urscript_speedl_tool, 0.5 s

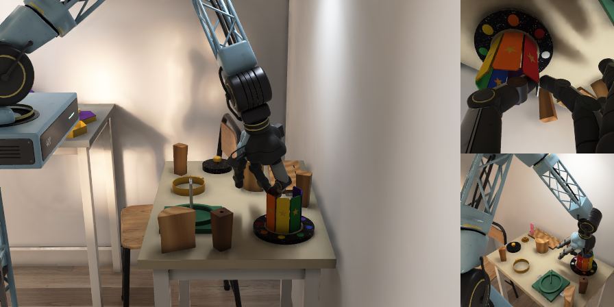R 98 565 1309, 22 95 24, -61 -6 79, 2, tips 0 -13 175, 30 94 177, 0 12 177, -30 107 171. Camera 1462, 0 34 94, 100 1 0

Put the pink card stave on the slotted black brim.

speedl(in_tool([-0.018, 0.003, -0.057, 0.00, 0.00, 0.00]), a=5)
rq_move(233)
set_thumb([0.000, -0.011, 0.000])
set_index([0.000, 0.043, -0.024])
set_middle([0.000, 0.009, 0.003])
set_ring([0.000, 0.020, -0.014])
